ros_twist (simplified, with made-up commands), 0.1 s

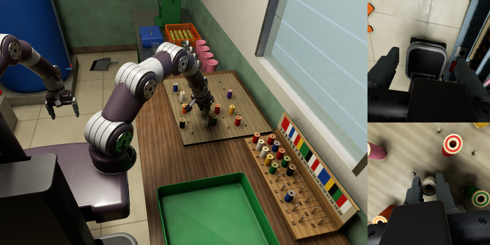R 450 -604 56, 29 -30 -91, -73 -68 0, 24. L 515 51 55, 0 0 -100, 0 -100 0, 94. Base. Camera -461 -263 862, 71 -18 -68, -21 -98 5

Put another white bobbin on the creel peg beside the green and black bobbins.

right_twist: {linear: {x: -0.002, y: 0.001, z: 0.051}, angular: {x: 0.00, y: 0.00, z: 0.00}}
right_gripper: {position: 0.021}
left_twist: {linear: {x: 0.000, y: 0.000, z: 0.000}, angular: {x: 0.00, y: 0.00, z: 0.00}}
left_gripper: {position: 0.094}
cmd_vel: {linear: {x: 0.000, y: 0.000}, angular: {z: 0.00}}
